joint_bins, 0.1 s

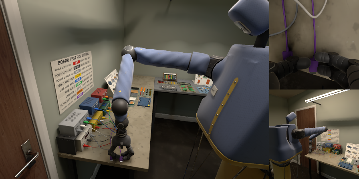R joints 95 18 -123 112 -59 -7 -11, 618 -17 8, 0 1 -100, -98 -19 0, 9, tips 0 -18 158, 15 10 160, -15 17 160. Torso joints 795. Base. Camera 531 623 739, 4 -92 -38, -100 -6 5

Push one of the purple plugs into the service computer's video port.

131 128 129 130 127 130 129 0 128 128 128 128 127 127 128 128 128 125 128 128 128
